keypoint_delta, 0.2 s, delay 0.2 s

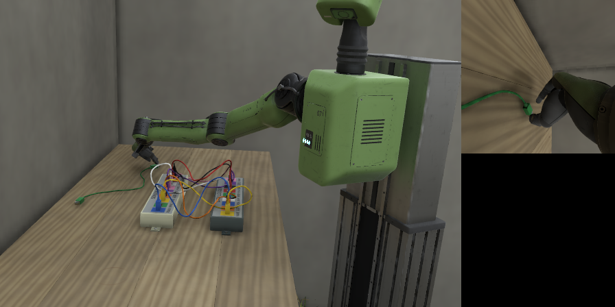R -275 509 1677, 45 73 51, -75 0 66, 16, tips 15 25 125, 15 69 126, 7 44 74, -10 40 66. Base. Camera 543, 1 27 96, 100 -4 0

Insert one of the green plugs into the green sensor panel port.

R503520499495502503494501501t500500500i500500500m500500499r500500500 B500500500
